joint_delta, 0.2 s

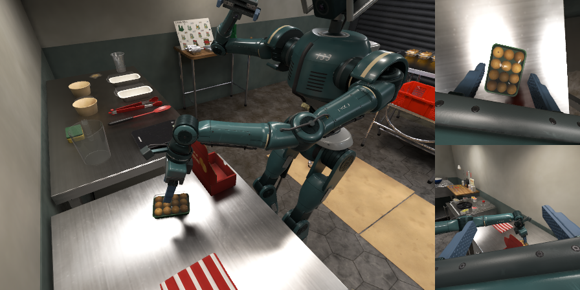R joints 73 60 -16 137 -89 58 14, 345 -121 501, 60 80 -7, 78 -56 30, 110. L joints 76 6 -59 38 -125 77 9, 698 111 89, 32 -9 -94, -30 -95 -1, 72. Torso joints 462. Base. Camera 781 604 606, -36 -71 -60, -89 45 0

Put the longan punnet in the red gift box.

L495499499497499493499514 B500500500
